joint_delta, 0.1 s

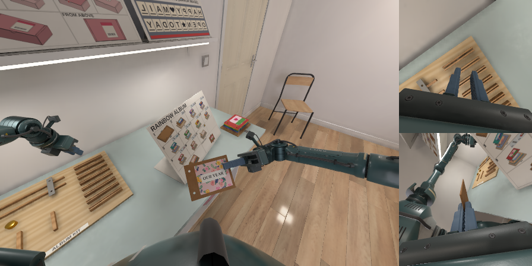R joints 76 46 -106 88 -1 66 -65, 400 -65 189, -35 94 -6, 60 18 -78, 2. L joints 105 83 -120 84 -91 53 5, 474 569 129, 37 7 -93, 6 -100 -5, 21. Torso joints 438. Base. Head 4 39. Camera 114 6 557, 78 5 -63, 7 -100 0

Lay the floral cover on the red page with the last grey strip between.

R500500500499500501500499 L500499500499500500500500 B518478529 E500499
